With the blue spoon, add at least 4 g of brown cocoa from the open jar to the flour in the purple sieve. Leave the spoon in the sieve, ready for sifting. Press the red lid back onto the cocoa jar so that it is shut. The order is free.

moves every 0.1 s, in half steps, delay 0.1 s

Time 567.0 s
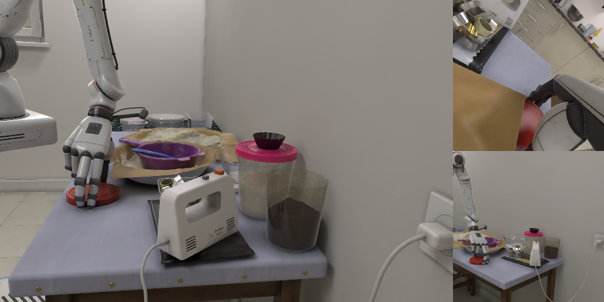C515 R422592488491600498504498400129t521491677i533641679m509641678r486561580l469559572e392429518

R498490483
R500482473
R501478459t500535503
R500476445500498500500
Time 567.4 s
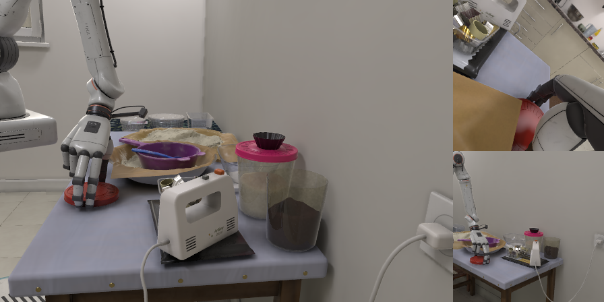C515 R422590484490600498504499400129t521491677i534641679m509642678r486561579l469559572e390428515

R502476432
R505474424497498500500
R512464423497496500500
R522450428
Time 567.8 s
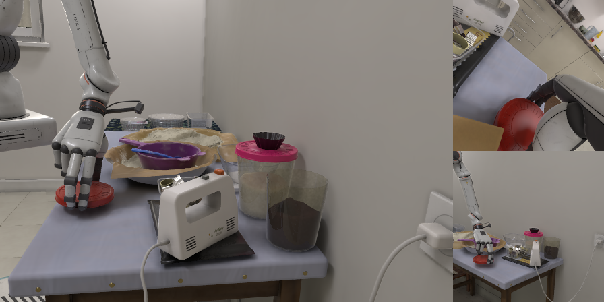C515 R423585470490599499506500400128t521492677i534642679m509642678r486561579l469559572e384425507

R534436439497496500500
R546426446497492500500
R557422456497490500500
R566422463497490500500
